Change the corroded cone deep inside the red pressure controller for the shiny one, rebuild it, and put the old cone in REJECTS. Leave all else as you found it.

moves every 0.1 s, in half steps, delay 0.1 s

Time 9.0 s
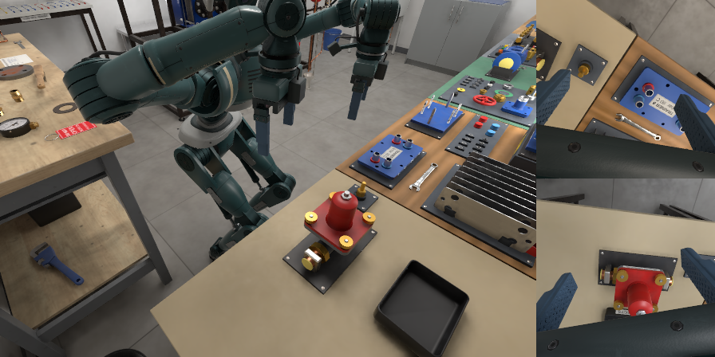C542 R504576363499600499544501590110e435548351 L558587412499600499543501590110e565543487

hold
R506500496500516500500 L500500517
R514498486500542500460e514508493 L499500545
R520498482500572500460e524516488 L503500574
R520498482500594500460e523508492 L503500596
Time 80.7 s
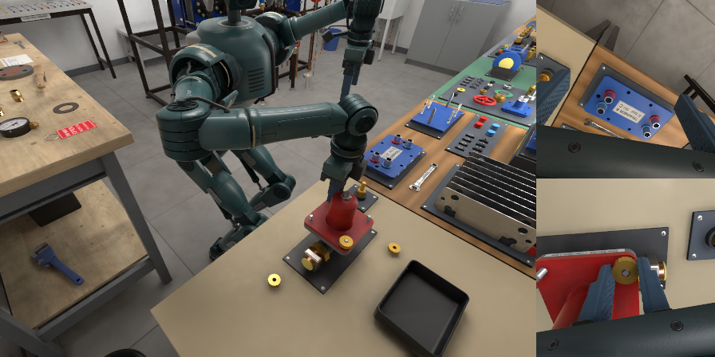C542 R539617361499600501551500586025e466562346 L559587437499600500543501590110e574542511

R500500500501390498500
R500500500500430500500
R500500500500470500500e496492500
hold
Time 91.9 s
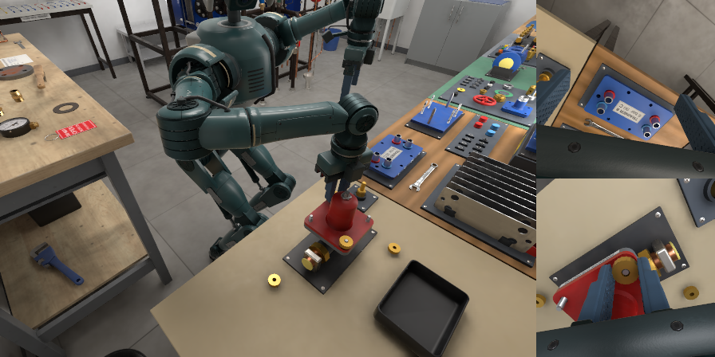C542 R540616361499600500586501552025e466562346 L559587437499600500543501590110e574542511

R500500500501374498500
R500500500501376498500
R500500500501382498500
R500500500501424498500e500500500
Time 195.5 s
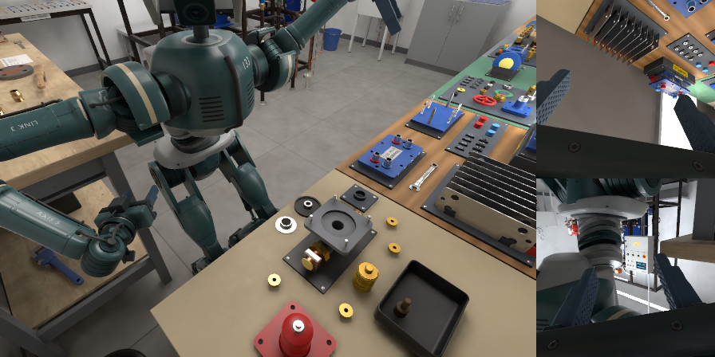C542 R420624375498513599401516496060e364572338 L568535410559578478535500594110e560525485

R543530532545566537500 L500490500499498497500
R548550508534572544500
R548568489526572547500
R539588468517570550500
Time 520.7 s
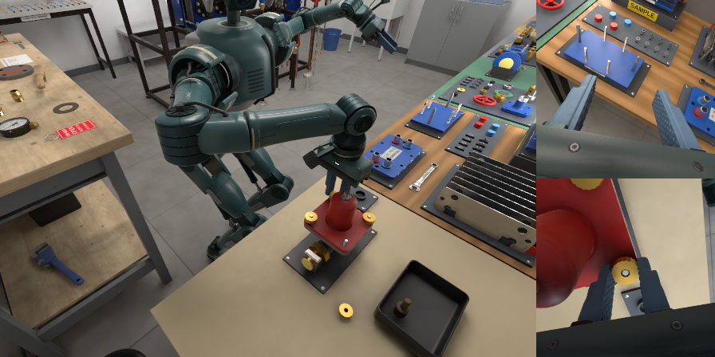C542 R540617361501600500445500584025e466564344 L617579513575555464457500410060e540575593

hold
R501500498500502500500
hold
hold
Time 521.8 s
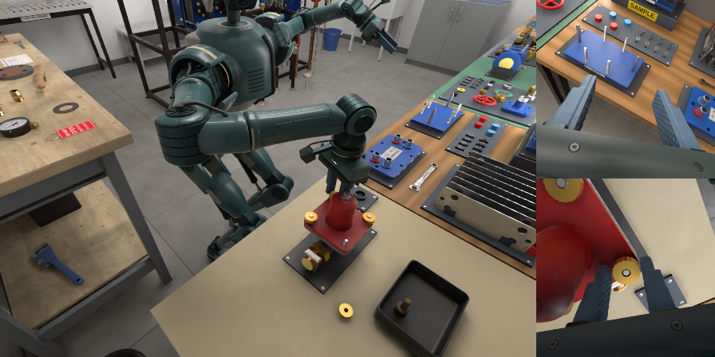C542 R540617360501600500457500590033e466564344 L617579512575555464457500410060e540575593

hold
R500500500500472500500
R500500500500424500500
R500500500498390499500
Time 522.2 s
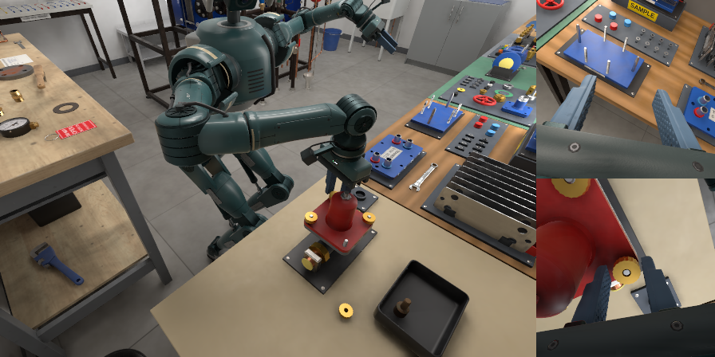C542 R540617360501600500445500583033e466564344 L617579512575555464457500410060e540575593

R500500500498376499500e500500500
R500500500498374499500
R500500500498374499500
R500500500498376499500
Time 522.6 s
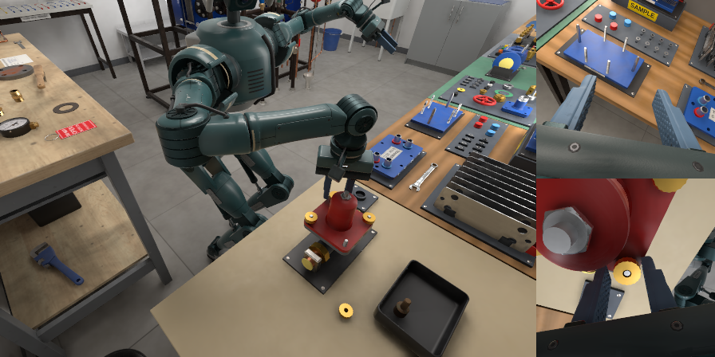C542 R540617360500600500401500511033e466564344 L617579512575555464457500410060e540575593

R500500500499374497500e498502499
R500500500499374497500
R500500500498374499500
R500500500498374499500
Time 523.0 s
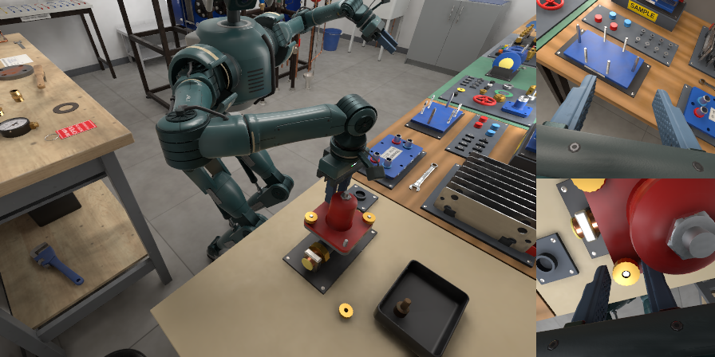C542 R540617360501600501430501429033e466565344 L617579512575555464457500410060e540575593

R500500500498374499500e500500500
R500500500499374497500
R500500500499374497500
R500500500498374499500
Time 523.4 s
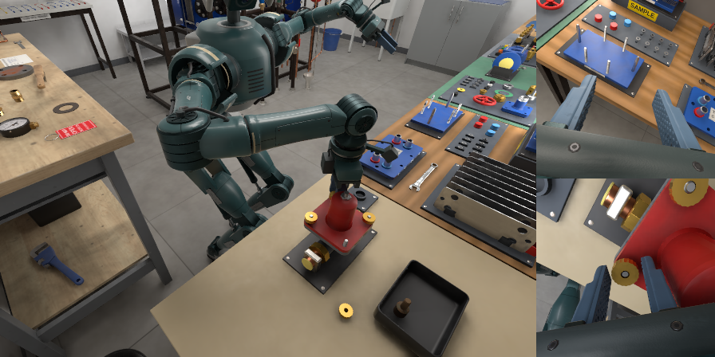C542 R540617360501600501512500401033e466566344 L617579512575555464457500410060e540575593

R500500500498376499500e500498500
R500500500498376499500
R500500500499374497500
R500500500499374497500
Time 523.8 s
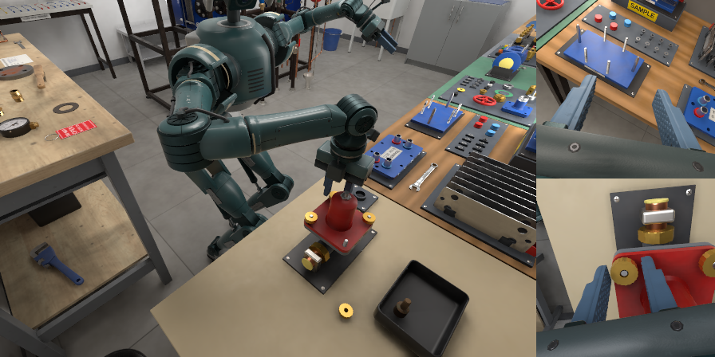C542 R540617360500600500585500448033e466567344 L617579512575555464457500410060e540575593

R500500500498374499500
R500500500498374499500e502498501
R500500500498376499500
R500500500498402499467
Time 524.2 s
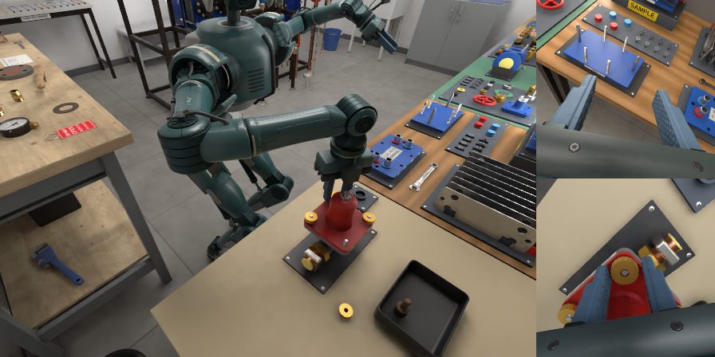C542 R540617360500600500594499534033e466568344 L617579512575555464457500410060e540575593

R500500500498448499500
hold
hold
R500500500500528500500
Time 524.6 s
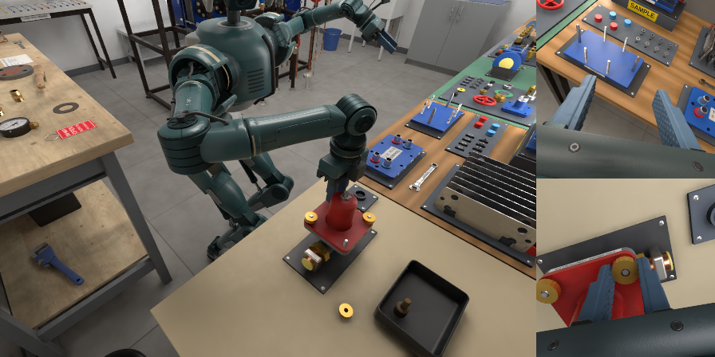C542 R540617360500600500577500564026e466568344 L617579512575555464457500410060e540575593

R500500500502574501500
R500500500502612501500
R502500501502624501500e502494501
R502500501502626501500
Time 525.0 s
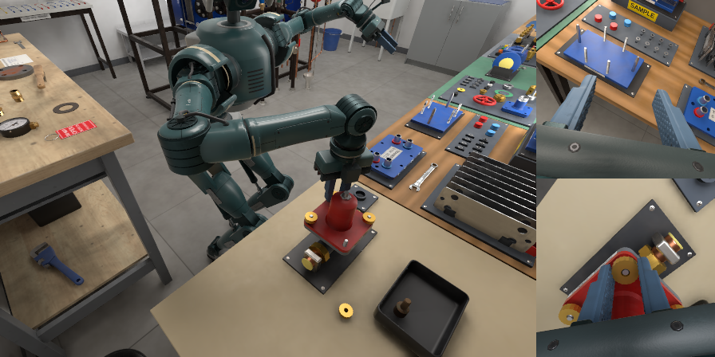C542 R540617360500600500599500512026e466568344 L617579512575555464457500410060e540575593

R502500501502626501500
R502500501502624501500e502496501
R502500501502626501500
R502500501504626501500
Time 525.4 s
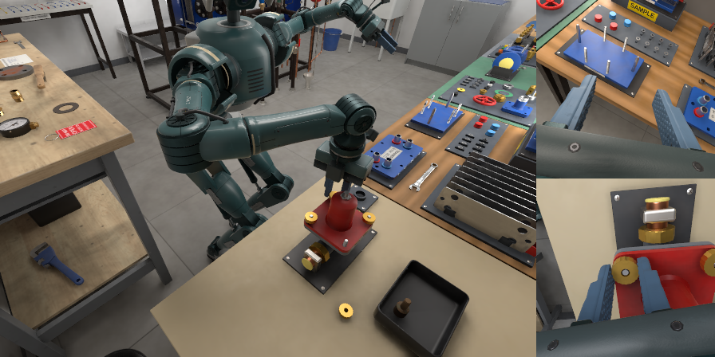C542 R539617360500600499572499430026e466567344 L617579512575555464457500410060e540575593

R502500501504626500500e502496501
R503500499503626499500
R503500499502626501500
R503500499504626501500e504494501
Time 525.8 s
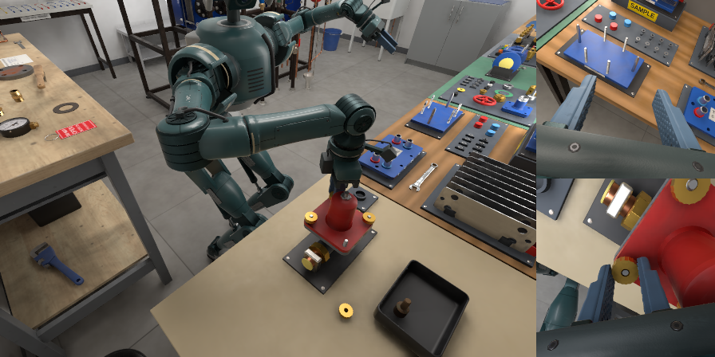C542 R539617361500600499490500400026e466566344 L617579513575555464457500410060e539575593

R503500499503626499500
R503500499503626499500
R503500499503626499500
R503500497503626499500e497492501
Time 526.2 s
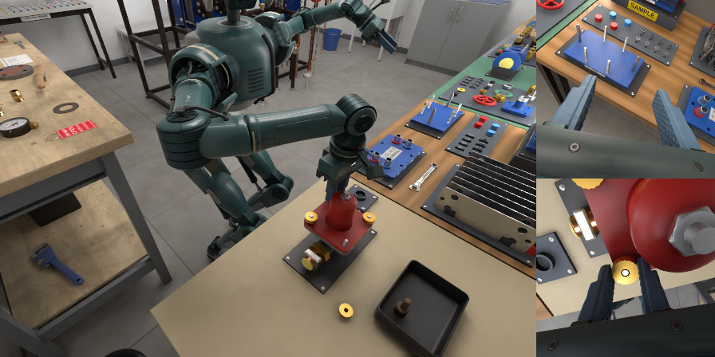C542 R539617361500600500416500445026e466566344 L617579513575555464457500410060e539575593

R503500497502626501500
R503500497502626501500
R501500496502626501500
R501500498502626501500
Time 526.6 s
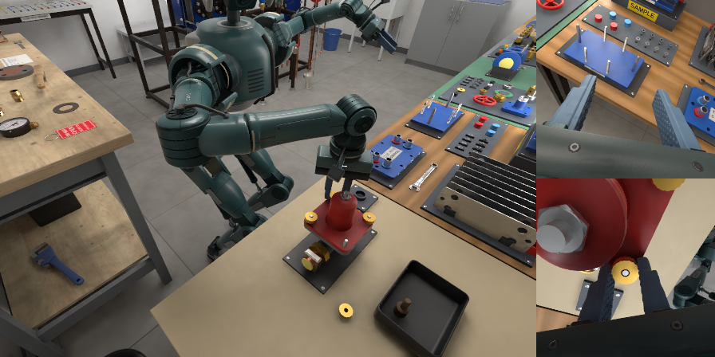C542 R540617361500600501405500532026e466565344 L617579512575555464457500410060e540575593

R501500498502626501500e497490501
R501500498501598503500
R501500498501550503500
hold
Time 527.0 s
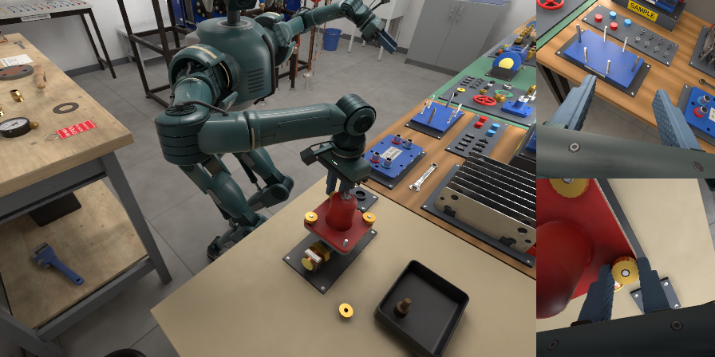C542 R540617361501600500454500589026e466563344 L617579513575555464457500410060e540575593

hold
R501500498500500500510
R501500498500500500508
hold
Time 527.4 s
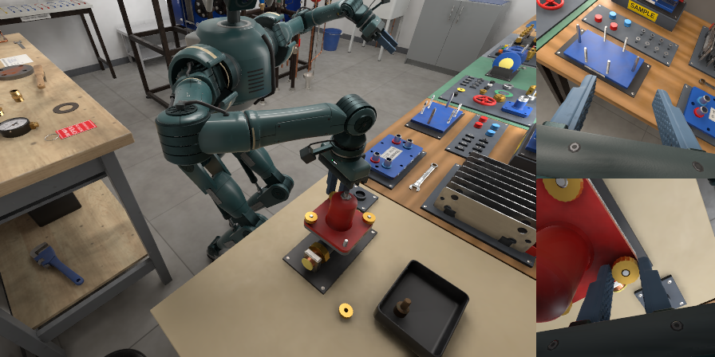C542 R540617360501600499456501590032e466563345 L617579512575555464457500410060e540575593

R500500500502500501500
R500500500502492501500
R500500500500450500500
R499500502498404499500
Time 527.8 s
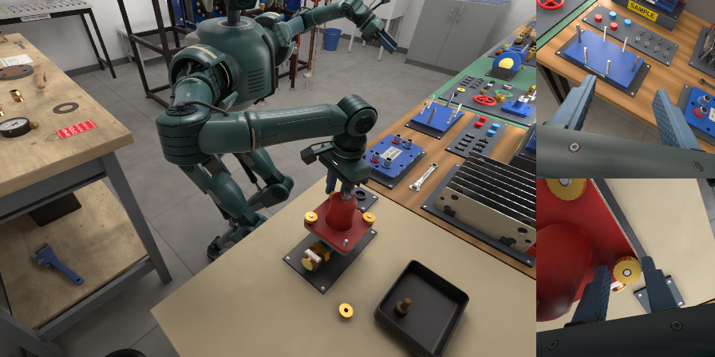C542 R540617360500600500452500588034e466563345 L617579512575555464457500410060e540575593

R499500502498380499500
R500500500498374499500
R501500498499374497500e500500500
R500500500499376497500
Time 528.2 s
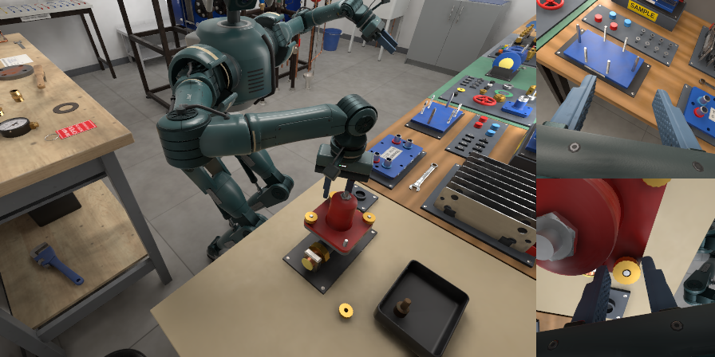C542 R540617360500600500402500522034e466565344 L617579512575555464457500410060e540575593

R500500500498374499500
R498502499498374499500
R500500500498374499500
R500500500499374497500e500500500
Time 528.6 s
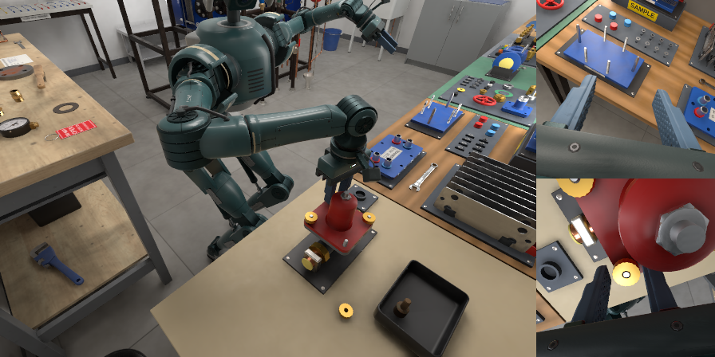C542 R540617360500600500422500437034e466566344 L617579512575555464457500410060e540575593

R500500500499376497500
R500500500498376499500
R500500500498374499500
R500500500498376499500e500500500
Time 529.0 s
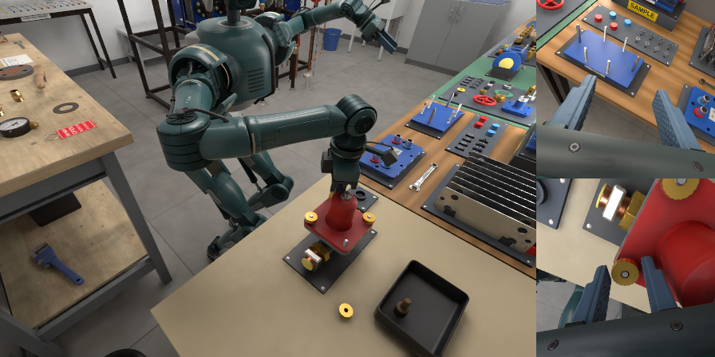C542 R540617360500600500501500400034e466566344 L617579512575555464457500410060e540575593

R500500500499376497500
R500500500499374497500
R500500500498374499500
R500500500498376499500e500500500
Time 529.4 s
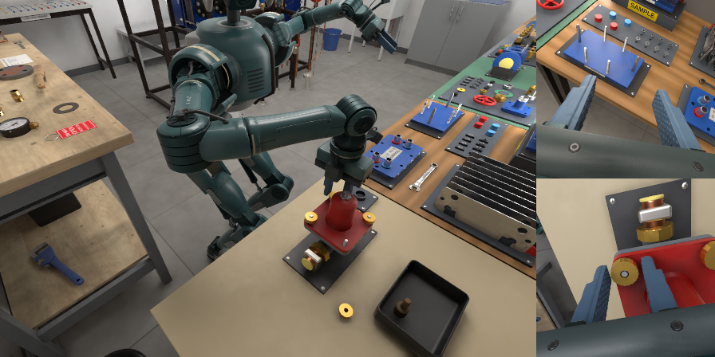C542 R540617360501600501579500439034e466567344 L617579512575555464457500410060e540575593

R500500500498374499500
R500498500498374499500
R500500500498376499500
R500500500499382497466e500502500
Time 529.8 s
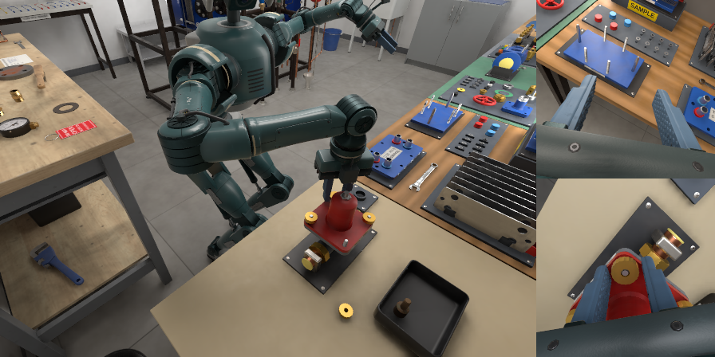C542 R540617360500600500597500524034e466568344 L617579512575555464457500410060e540575593

R500500500498424499500
R500500500
hold
R500500500500508500500
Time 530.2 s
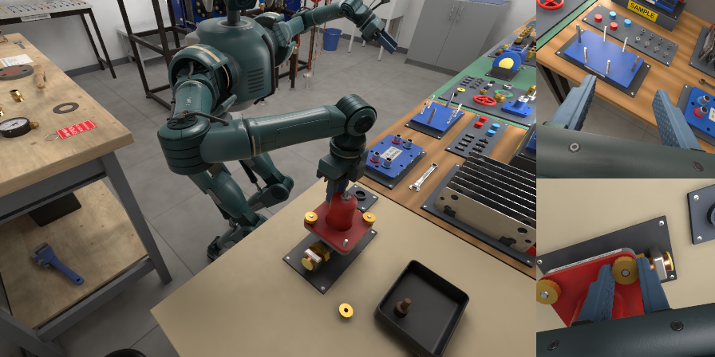C542 R540617360501600500577500564025e466568344 L617579512575555464457500410060e540575593

R500500500502550501500
R500500500502596501500
R502500501502620501500e502496501
R502500501502624501500
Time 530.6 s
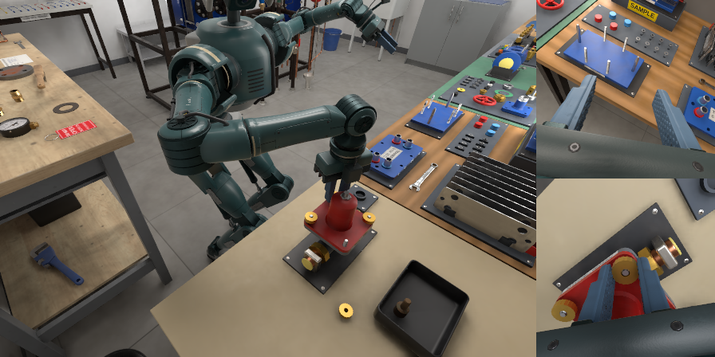C542 R540617360500600500597500524025e466568344 L617579512575555464457500410060e540575593

R502500501502626501500
R502500501502624501500e502494501
R502500501502624501500
R502500501504626500500
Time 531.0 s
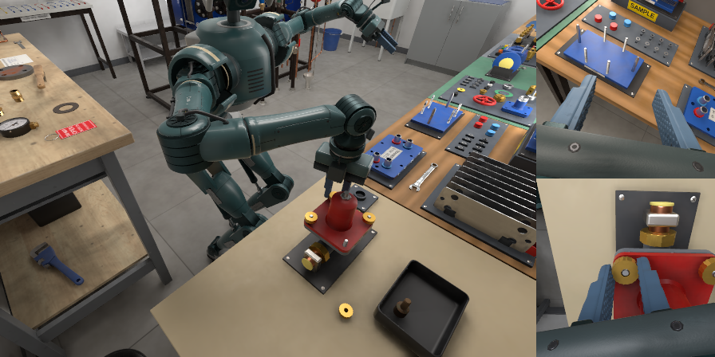C542 R539617360500600499579499439025e466567344 L617579512575555464457500410060e540575593

R502500501504626500500e502496501
R503500499504626501500
R503500499502626501500
R503500499502626501500e504496501
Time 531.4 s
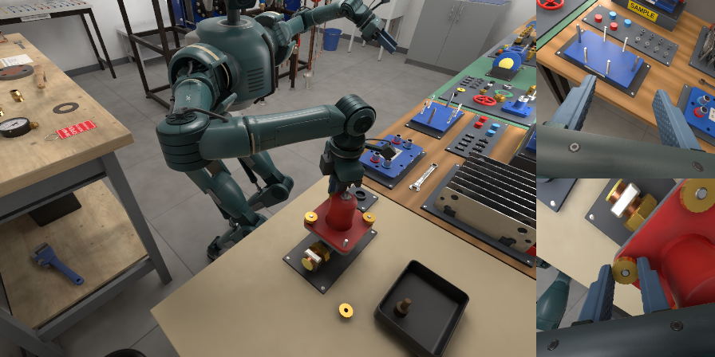C542 R539617361500600500501500400025e466566344 L617579513575555464457500410060e539574593

R503500499502626501500
R503500499503626499500
R503500499503624499500e497492501
R503500499503626499500
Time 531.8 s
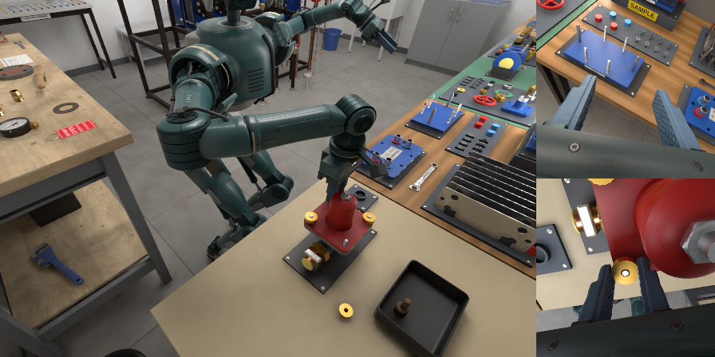C542 R539617361500600500416500446025e466565344 L617579513575555464457500410060e540575593

R503500499503626499500
R503500497503626499500
R503500499502626501500
R501500498502626501500e497490501
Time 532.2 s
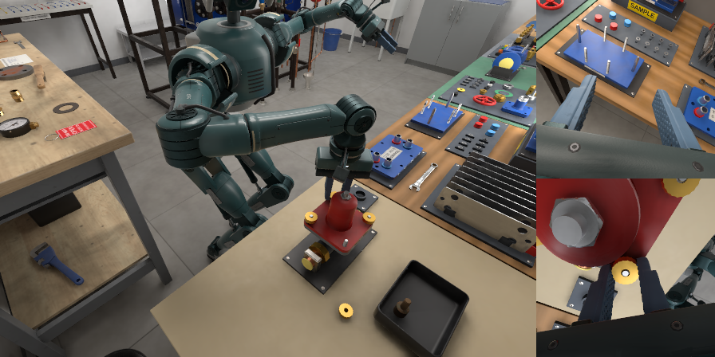C542 R540617361500600500402500521025e466565344 L617579513575555464457500410060e540575593

R501500498502626501500
R501500498502618501500
R501500498502576501500
R501500498502532501500
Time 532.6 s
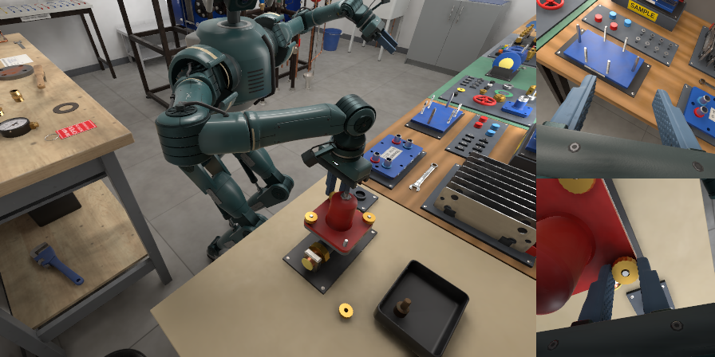C542 R540617361501600499451501587025e466564345 L617579512575555464457500410060e540575593

hold
hold
R501500498502500501510
R501500498502500501508
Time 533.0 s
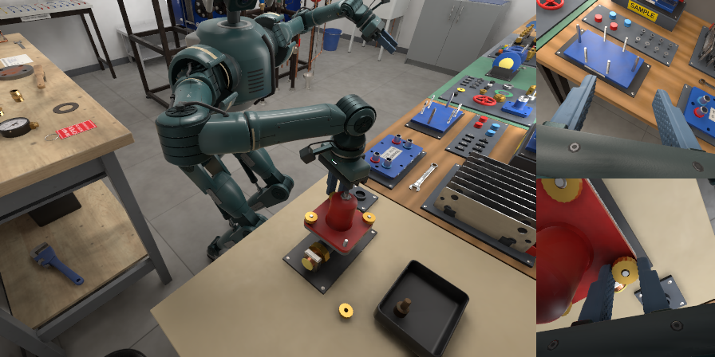C542 R540617360501600500457501590031e466564345 L617579512575555464457500410060e540575593

hold
R499500502500498500500
R499500502500490500500
R500500500500450500500
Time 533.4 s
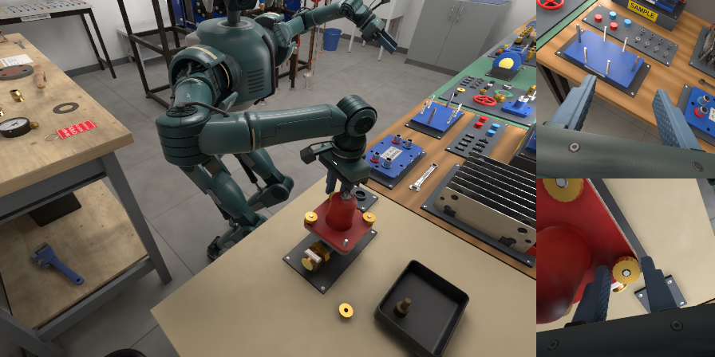C542 R540617361500600500456500590033e466564345 L617579512575555464457500410060e540575593

R500500500498408499500
R500500500498384499500
R500500500498378499500e498500499
R501500498499378497500
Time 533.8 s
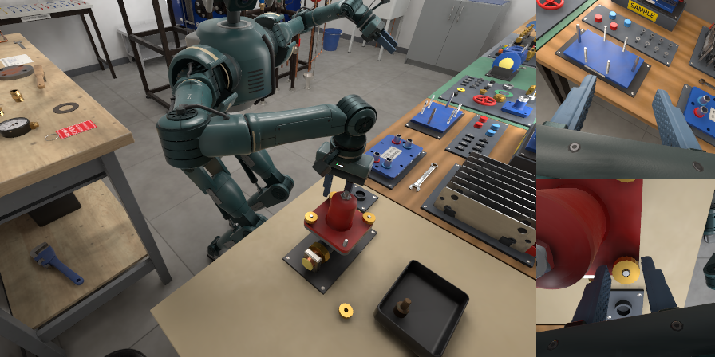C542 R540617361500600500410500545033e466565344 L617579512575555464457500410060e540575593

R500500500499378497500
R498502499498378499500
R500500500498378499500e500500500
R500500500498376499500
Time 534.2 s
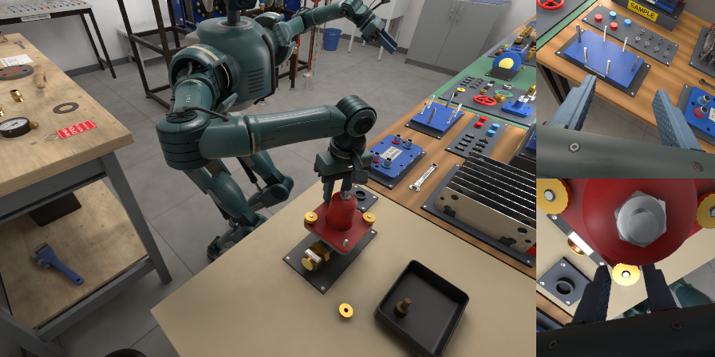C542 R540617360500600500408500460033e466566344 L617579512575555464457500410060e540575593

R502498501498376499500
R500500500498378499500
R500500500499380497500e500500500
R498502499499378497500
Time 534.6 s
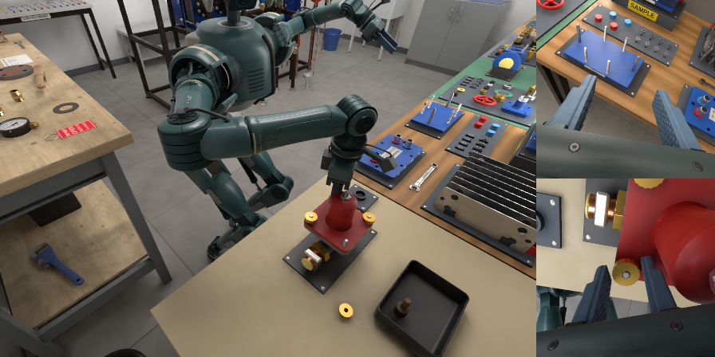C542 R540617360500600500473500404033e467566344 L617579512575555464457500410060e540575593

R500500500498378499500
R500500500498378499500
R500500500498378499500
R500500500498378499500e500500500
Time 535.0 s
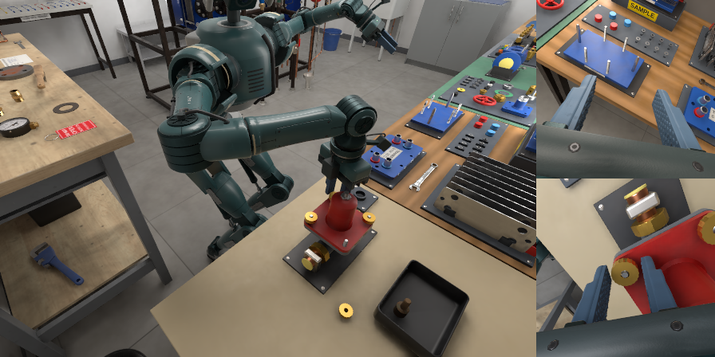C542 R540617360501600500557500418033e466567344 L617579512575555464457500410060e540575593

R500500500498378499500
R502498501499380497500
R500500500498378499500
R500500500498378499500e500500500
